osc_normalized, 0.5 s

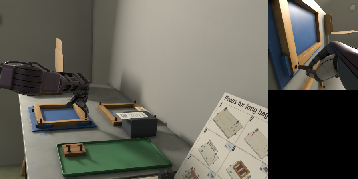R 575 86 69, 51 30 -80, -46 89 4, 1, tips 13 30 104, 13 47 105, 6 38 53, -9 36 47, -18 35 43. Base. Camera 456 -1288 474, 23 95 -22, 97 -22 5

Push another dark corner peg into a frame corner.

[0.009, 0.003, -0.073, -0.016, -0.007, 0.014, 1.00, 0.000, 0.000, 0.000, 0.000, 0.000, 0.000, 0.000, 0.000, 0.000, 0.000, 0.000, 0.000, 0.000, 0.000, 0.000, 0.000, 0.000, 0.000]
